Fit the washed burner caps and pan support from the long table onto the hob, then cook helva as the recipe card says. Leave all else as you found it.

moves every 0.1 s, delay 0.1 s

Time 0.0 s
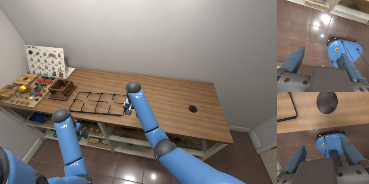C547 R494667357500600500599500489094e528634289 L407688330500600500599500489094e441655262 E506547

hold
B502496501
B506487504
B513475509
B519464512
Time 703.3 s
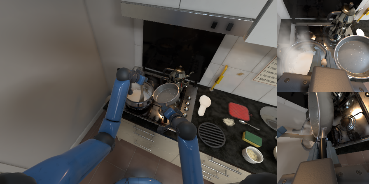C550 R541654343485555582560571464023e555653224 L517637395548566558577500436014e464637294 E500550

R505523496507506514500 L520499520
R499526499508505514500 L512499525
R497530501508505515500 L503499530
R496533501508504515500 L495499532
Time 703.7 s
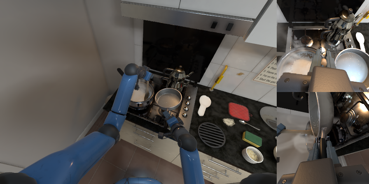C550 R541665343481543588542585468023e555650212 L521637405548566557577499436014e467630302 E500550

R496534501507502512500 L486499533
R497533501506501510500 L479499531
R498530500504501508500 L472499527
R498526500503501505500 L469499523
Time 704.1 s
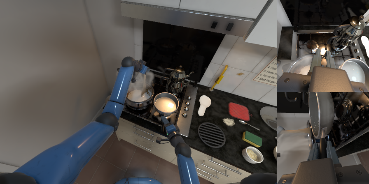C550 R540680343476532592527593474023e554649210 L513637418549566557577499436014e464622311 E500550

R499520500 L466499516
R499515500501500501500 L465499508
R499510500 L467499500
R499507499 L472499494
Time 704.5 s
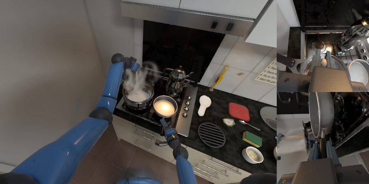C550 R539688344476531592524594475023e554650212 L499637423549566557577499436014e458621313 E500550

R500503499 L484499494
L495500497
hold
hold
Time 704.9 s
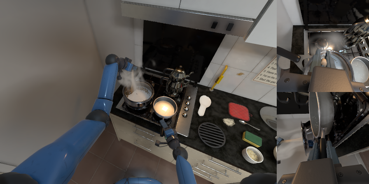C550 R540689344476531592524594475023e554650212 L494637421549566558577499436014e456623312 E500550

hold
hold
hold
R499498500501500500520 L498499498
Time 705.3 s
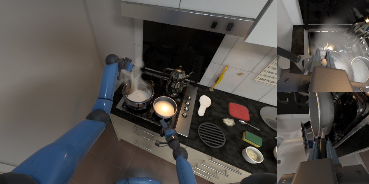C550 R540689343476531592524594475023e554650212 L494637421549566557577499436014e456623312 E500550

R499500500497500499500 L493499490
L489499481
L493500474
L500500472
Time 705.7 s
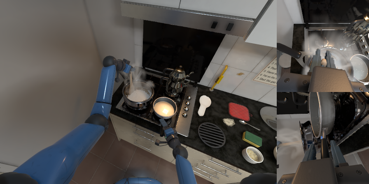C550 R539689344476534591525593472043e554650213 L491637413548566558577500436014e454629307 E500550

L508500472
R501500499500500499500 L515499474
R503499499498499495500 L521500478
R506498498497499491500 L524500483
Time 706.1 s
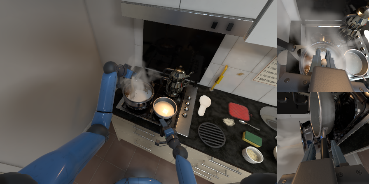C550 R540689344477535591528592472043e554650213 L497637403548566558577500436014e456635299 E500550

R508496497496498488500 L523500490
R509494496496497486500 L522500495
R510491496496497485500 L519499501
R510490496495497484500 L515499505
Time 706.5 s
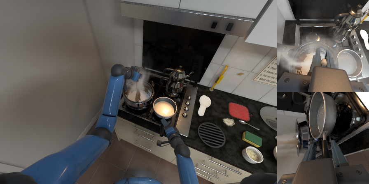C550 R544687342482545587547582468043e553649211 L506637401548566558577500436014e460635298 E500550

R510488497495496484500 L511500508
R509487498496496483500 L507500510
R507486499496496483500 L504499511
R505485500496495484500 L501499511
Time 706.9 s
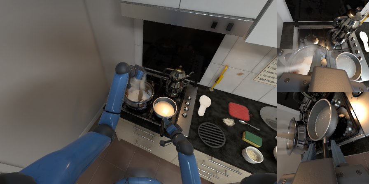C550 R548681341489555583568565466043e554650212 L510637405548566558577500436014e462632301 E500550

R506486502497492486500 L499499510
R506489504498489489500 L498500510
R506492506499486491500 L497500511
R507493507500485491500 L495499511
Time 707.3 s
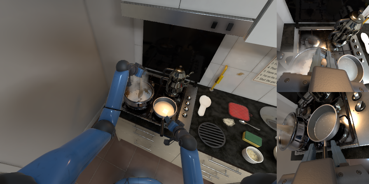C550 R550676342487559579583550477043e552651217 L510637410548566558577500436014e462630305 E500550

R507493507500484492500 L493499512
R507493506499484492500 L491499513
R507492506499484491500 L487499512
R507492506500484491500 L483500510
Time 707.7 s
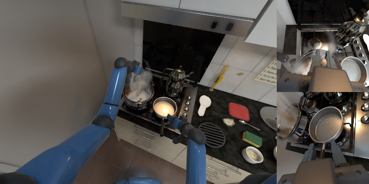C550 R553673345476562574592538498043e550653225 L505637415548566558577499436014e460626308 E500550

R507493506500484492500 L480499507
R507493506499484492500 L478500503
R507493505499484492500 L478500497
R507494505499484491500 L481500491
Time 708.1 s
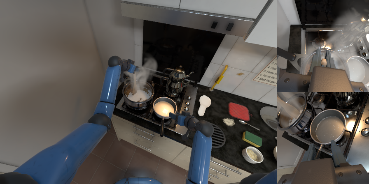C550 R557670348466566567594527521043e552655236 L496637416548566558577499436014e456627309 E500550

R508495506500484491500 L486499485
R508495506500484492500 L490500479
R508496505499485492500 L498499474
R508497505499485492500 L506499472
